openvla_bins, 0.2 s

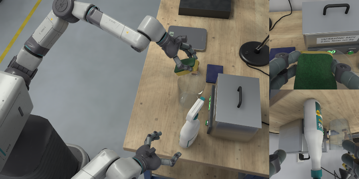R 120 207 942, 67 -24 70, -68 -58 45, 84, tips 0 -51 145, 12 50 147, -12 50 147. L 235 -113 1068, 75 53 39, -33 82 -47, 40, tips 0 29 147, 12 -27 147, -12 -28 147. Camera 1070, -8 -56 -83

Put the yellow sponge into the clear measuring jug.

128 128 128 128 128 128 170 128 128 128 128 128 128 128 128 128 138 144 109 115 139 103 50 128 128 128 128 128 128 128 128 128
